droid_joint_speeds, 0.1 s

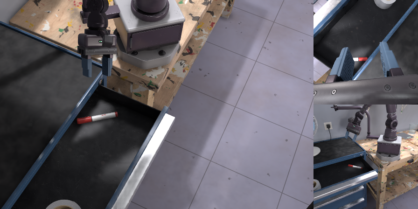R joints 46 8 -7 132 80 24 45, 284 -262 288, 63 -20 -75, 6 -95 31, 48. Camera 1080 -469 1290, -52 27 -81, 34 94 9

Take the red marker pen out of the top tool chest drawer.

[-0.11, 0.11, 0.06, 0.26, 1.83, -0.28, -1.10, 0.49]
